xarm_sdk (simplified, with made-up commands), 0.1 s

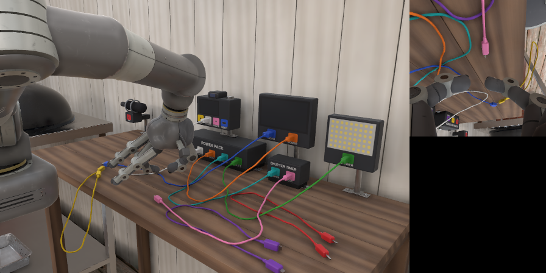R 408 -127 80, 11 40 -91, -92 38 6, 20, tips 0 -23 158, 30 125 157, 0 21 160, -30 125 157. Base. Camera -116 -783 392, 70 67 -25, 69 -72 0
arm.set_servo_cartesian([408.3, -126.7, 80.1, 176.3, 24.1, -114.0])
arm.set_gripper_position(114)
arm.move_thumb(0.0, -23.1, 158.1)
arm.move_index(30.3, 124.7, 156.6)
arm.move_middle(0.0, 20.6, 160.0)
arm.move_ring(-30.3, 124.7, 156.8)
base.move(0.0, 0.0, 0.0)

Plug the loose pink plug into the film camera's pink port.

arm.set_servo_cartesian([386.4, -138.6, 54.0, 175.0, 21.0, -105.7])
arm.move_thumb(0.0, -22.7, 157.4)
arm.move_index(30.3, 125.2, 156.2)
arm.move_middle(0.0, 20.7, 159.9)
arm.move_ring(-30.3, 125.2, 156.4)
